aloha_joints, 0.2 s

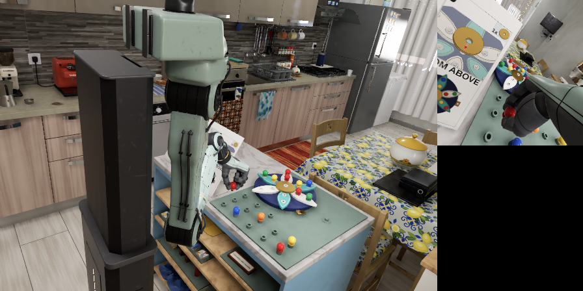R joints -44 -6 128 -30 -94 41, 436 214 106, 4 -1 -100, 99 -12 4, 12, tips 19 38 149, 31 69 151, 8 70 150, -13 51 68. Torso joints 737. Base. Camera -307 -632 812, 55 72 -43, 82 -56 11
[-0.762, -0.103, 2.226, -0.517, -1.634, 0.718, 0.11, 0.019, 0.038, 0.149, 0.031, 0.069, 0.151, 0.008, 0.070, 0.150, -0.013, 0.051, 0.068, 0.737, 0.000, 0.000, 0.000]

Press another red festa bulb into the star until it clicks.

[-0.641, -0.081, 2.218, -0.376, -1.540, 0.500, 0.00, 0.021, 0.056, 0.143, 0.029, 0.060, 0.147, 0.008, 0.063, 0.147, -0.013, 0.051, 0.067, 0.737, 0.000, 0.000, 0.000]
